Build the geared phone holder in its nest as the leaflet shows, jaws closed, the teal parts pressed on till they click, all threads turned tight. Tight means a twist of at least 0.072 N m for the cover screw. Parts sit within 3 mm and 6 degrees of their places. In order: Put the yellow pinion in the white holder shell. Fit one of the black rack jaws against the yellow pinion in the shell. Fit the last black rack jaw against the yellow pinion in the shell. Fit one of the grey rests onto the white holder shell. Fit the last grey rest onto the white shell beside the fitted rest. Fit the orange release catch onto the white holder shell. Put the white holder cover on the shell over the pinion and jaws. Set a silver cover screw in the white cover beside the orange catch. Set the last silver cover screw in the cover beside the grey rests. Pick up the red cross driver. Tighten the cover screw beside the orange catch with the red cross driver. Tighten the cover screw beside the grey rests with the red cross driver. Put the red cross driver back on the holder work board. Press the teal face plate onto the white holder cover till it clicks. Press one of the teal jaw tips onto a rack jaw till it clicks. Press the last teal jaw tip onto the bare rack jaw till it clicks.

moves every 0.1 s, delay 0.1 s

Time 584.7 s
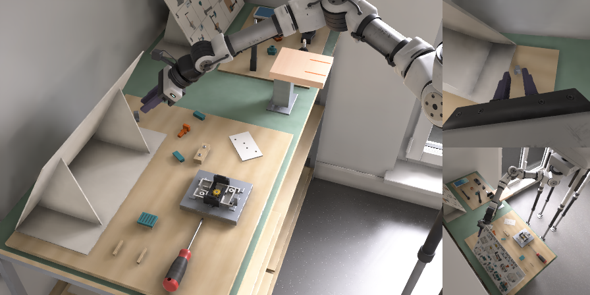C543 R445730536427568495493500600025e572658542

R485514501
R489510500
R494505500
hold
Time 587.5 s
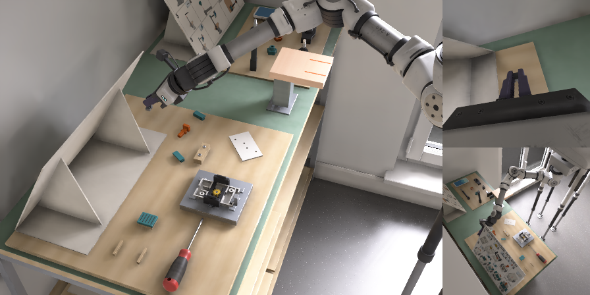C543 R450729543434568533544500590010e569652539

R514495507500521500500
R515494508500521500500e493494494
R515494507500520500500
R515494507500519500500
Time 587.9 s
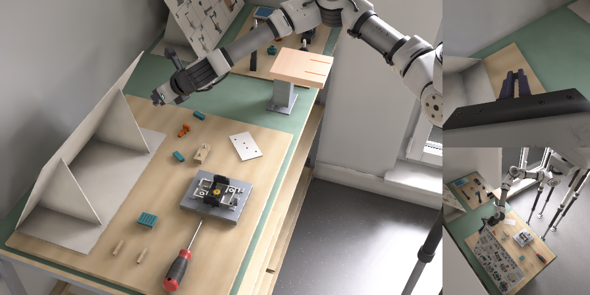C543 R455727546444567548566500576010e568651538

R512496505500516499500
R508497504500512499500
R504499503
R502500502500502500500
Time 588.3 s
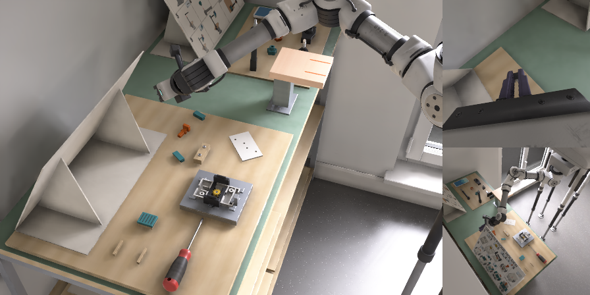C543 R459725548455568559579500561010e566650536

R501500500
hold
hold
B499501500
B496506500
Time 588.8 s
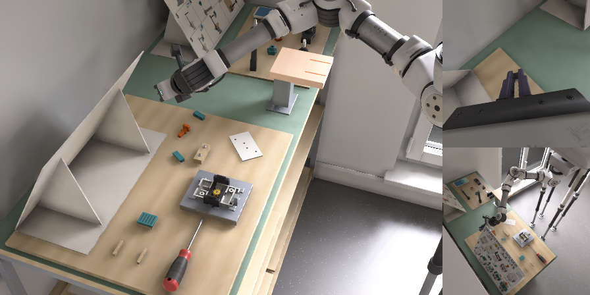C543 R460725548455568559580500561010e566650536

B491514500
B485523500
B480530500
B476536500
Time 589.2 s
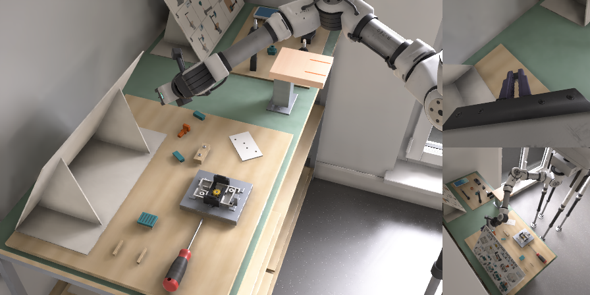C543 R461725541455568559580500561010e568650527

B473540500
B472542499
B472541499
B474538500
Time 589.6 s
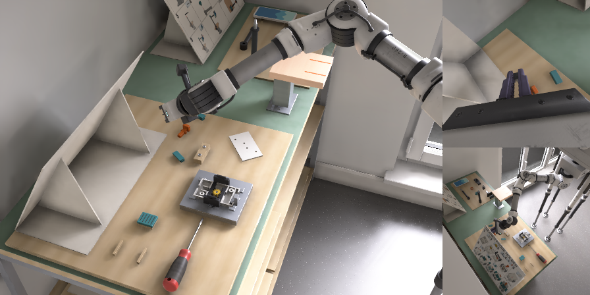C543 R465725524455568559580500561010e572650513

B477533500
B482527500
B487520500
B492512500
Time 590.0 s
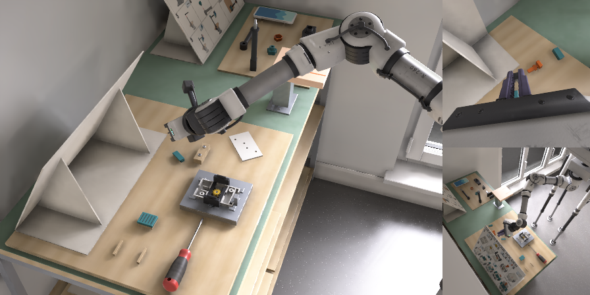C543 R470725507455567559580500561010e576650494

hold
hold
hold
hold
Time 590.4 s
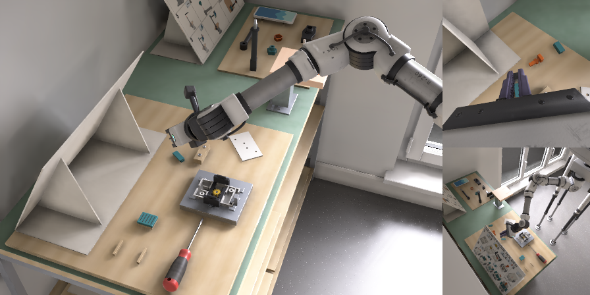C543 R471725505456568559580500561010e577650493

hold
R504499496500503500500
R509499492500506500500
R517498483500511500500
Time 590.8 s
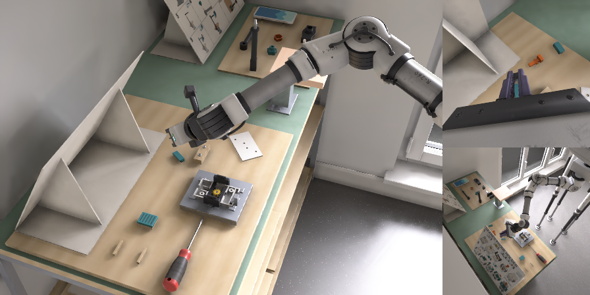C543 R472725504457568560581500559010e576650493

R523497477500515500500
R527497473500518500500
R529497472500519499500
R530497471500520499500
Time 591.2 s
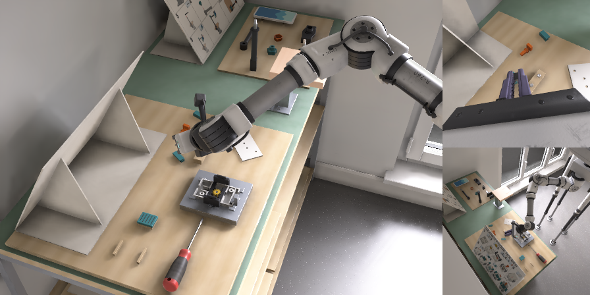C543 R481724495469567567591500541010e573648490

R530496470500520499500
R530497471499520500500
R530497470499520500500
R530497470500520499500e487501487
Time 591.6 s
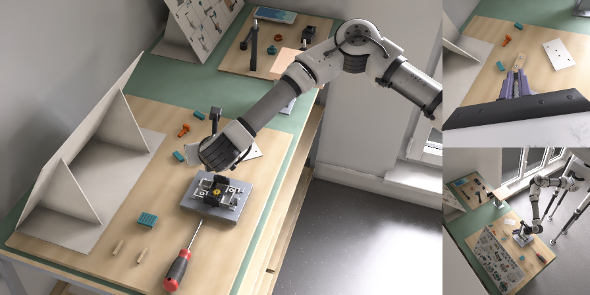C543 R493722483488568573599501515010e569648486

R530497469500520499500e485496483
R530499470500520499500e486490481
R529501471499520500500e487489481
R527507473499520500500e487494482
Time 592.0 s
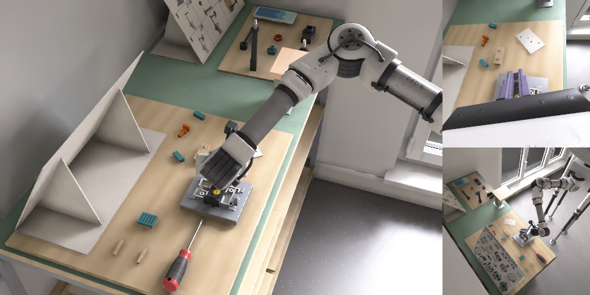C543 R504721471508567573599500489010e564645479

R523513476500520499500e487498482
R515518485500515499500e488501484
R507518493500509500500e492504490
R503512499499504500500
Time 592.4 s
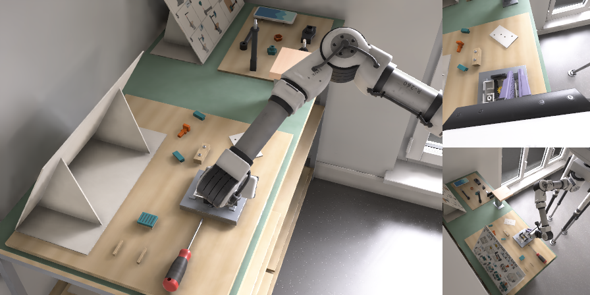C543 R512726463525567570594500466010e559645473

hold
hold
hold
hold
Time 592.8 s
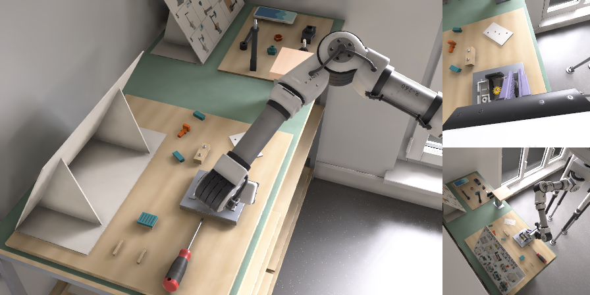C543 R512728463526568569593500464010e559646473

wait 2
R499500499
R499499498501500500500
R499500498
R499501499
R499502500
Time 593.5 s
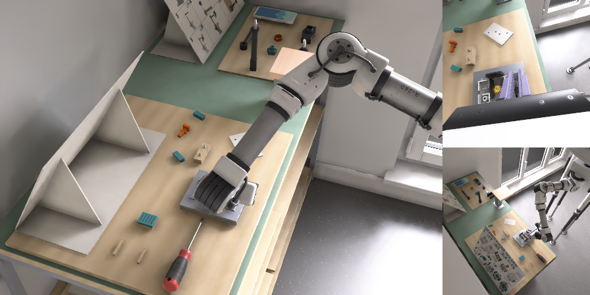C543 R512728463526567569593500464010e559647472

R500503500
R500503500
R500503500
R500502500
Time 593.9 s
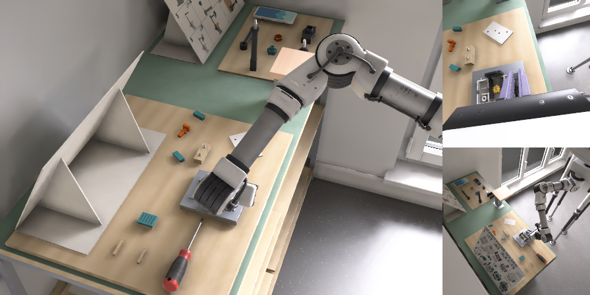C543 R512729463526567569593500464010e558647472

R500503500
R500503500
R500503500
hold
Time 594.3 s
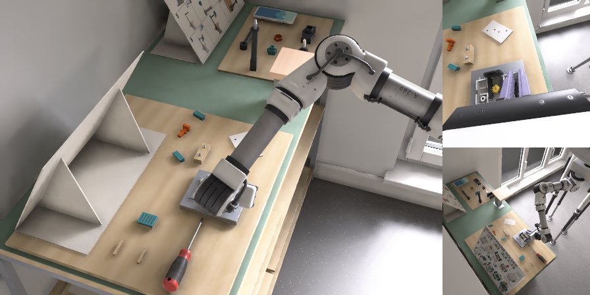C543 R512730463526567569593500464010e558648472

hold
hold
R500500500500500500510
R500500500500500500507
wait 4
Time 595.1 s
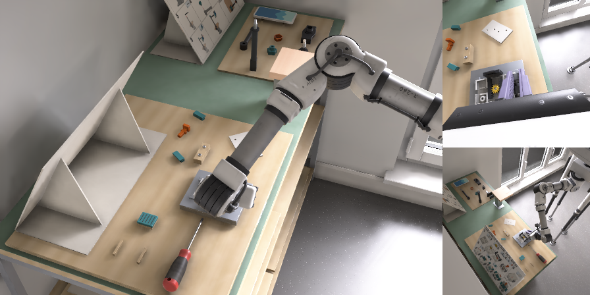C543 R512731463526567569593500464017e558648472

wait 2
R500492500
R499484501500499500500
R497481506500494500500
R494485512500489500505
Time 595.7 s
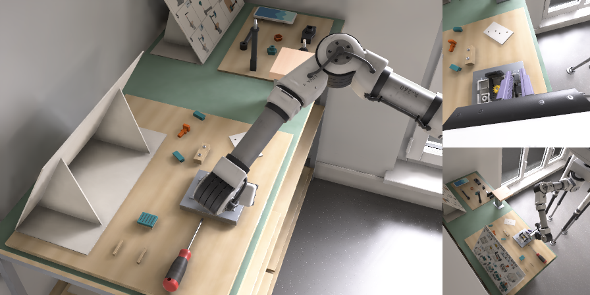C543 R512727463525567570594500466017e559645473

R491490520500485500500
R488493525500482500500
R486497529500481500500
R486499530500481500500e518496520
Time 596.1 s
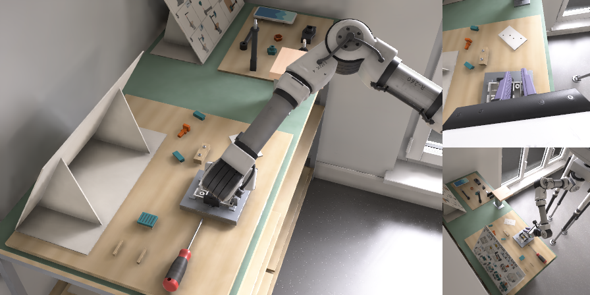C543 R508723471510567573599500487022e565639478

R485501532500481500500e520503524
R485503532500480500500e522504525
R485504532500480501500e524508526
R485503531501480501500e525508525
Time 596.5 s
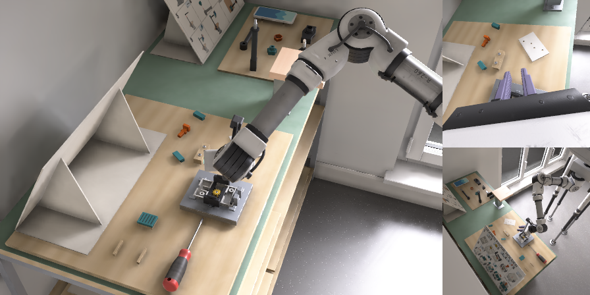C543 R502724484490568573599500513022e574640487

R485503532501481501500
R485503531500481500500
R485503531500481500500
R485503531500480500500
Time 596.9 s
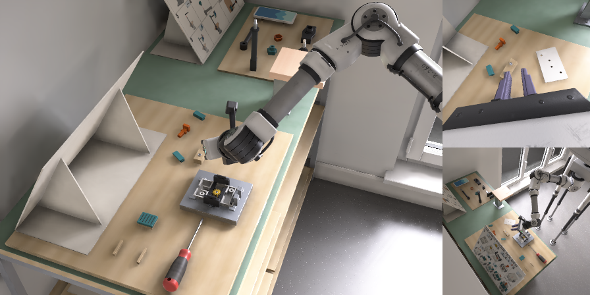C543 R496725496472568568592500539022e583641495

R485503531500480501500
R486503531500481501500e528512520
R486503530500481501500e527515519
R485504530500481500500
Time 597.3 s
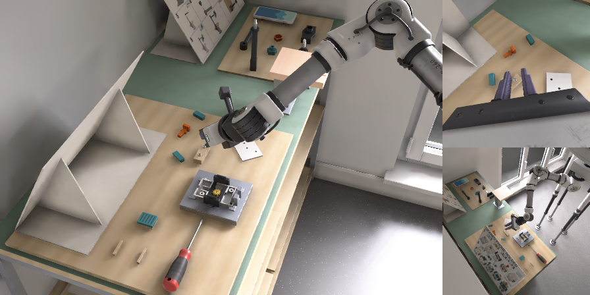C543 R490726509454567558578500562022e593645502

R485505530500481500500
R485506528500482500500
R486507522500485501500
R488507514500489501500
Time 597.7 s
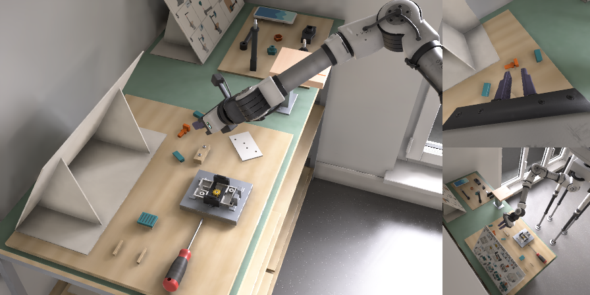C543 R485728519443568546562499578022e597647504

R493506507
hold
hold
hold
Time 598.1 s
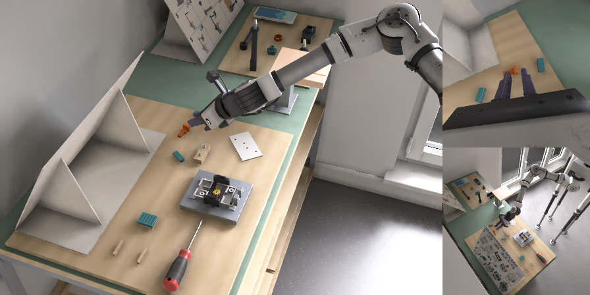C543 R482730523438567541555500584022e598649505

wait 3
R496504501
R492508503
R488512506
R486513508500501500500e486510495
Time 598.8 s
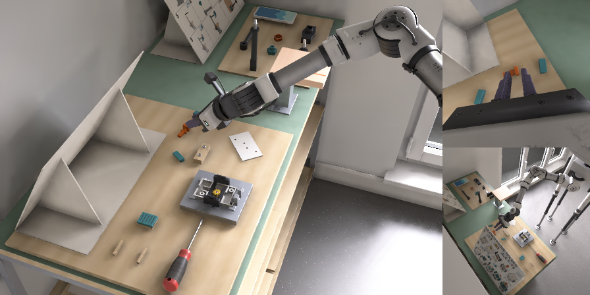C543 R479733524438567541555500584022e595652505

R488512506
R491509504
hold
R499502501
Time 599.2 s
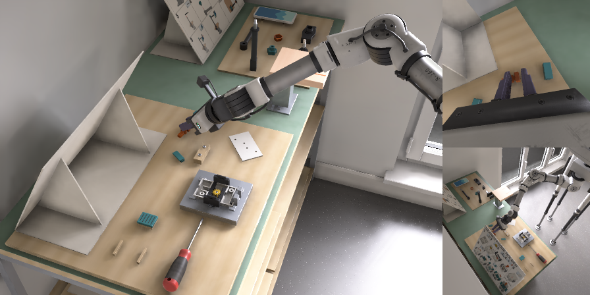C543 R475737526439567541555500583022e591655503

hold
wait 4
R500499501
hold
hold
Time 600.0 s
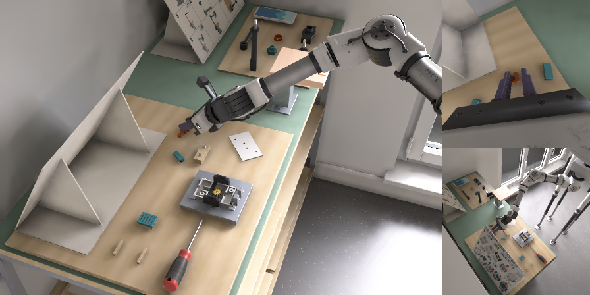C543 R475737527438567541555500583022e591655503

hold
R500500500500500500478
hold
hold
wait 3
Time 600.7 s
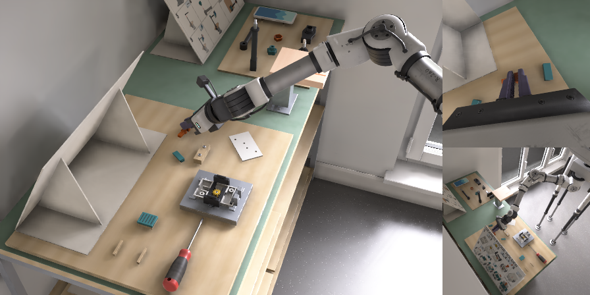C543 R475737527438567541555500583008e591655503

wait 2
R500495500
R500491499500499500500
R500491494500495500500
R500495487500489500500
